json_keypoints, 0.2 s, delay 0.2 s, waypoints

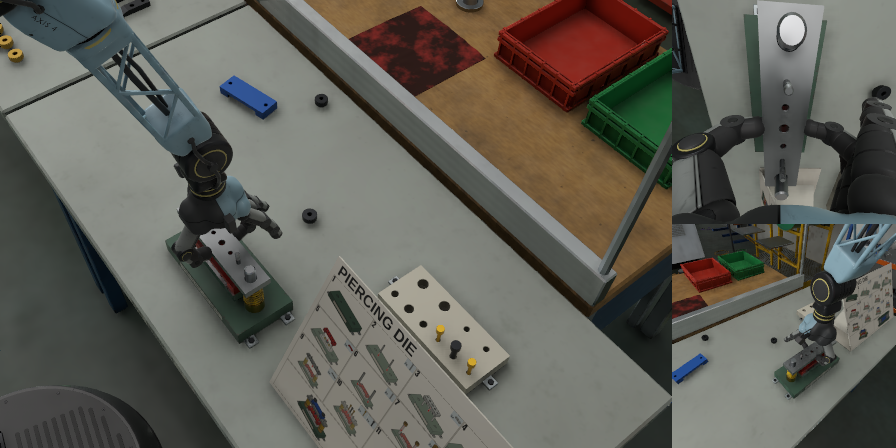R 556 -6 960, 3 2 -100, 98 20 3, 45, tips 0 -35 157, 30 108 170, 0 33 161, -30 95 176. Base. Camera 389 -820 2118, 26 54 -80, 90 -43 0
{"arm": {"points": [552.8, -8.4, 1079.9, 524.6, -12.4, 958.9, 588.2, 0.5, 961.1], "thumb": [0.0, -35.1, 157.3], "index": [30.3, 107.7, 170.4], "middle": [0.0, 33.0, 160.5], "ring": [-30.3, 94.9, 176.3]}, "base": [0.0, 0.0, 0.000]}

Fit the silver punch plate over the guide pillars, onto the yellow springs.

{"arm": {"points": [552.8, -7.3, 1080.8, 530.7, -11.1, 960.0, 582.3, -0.7, 961.8], "thumb": [0.0, -36.1, 158.5], "index": [30.3, 108.0, 170.4], "middle": [0.0, 32.6, 161.2], "ring": [-30.3, 94.6, 176.4]}, "base": [-0.2, 0.0, 0.000]}
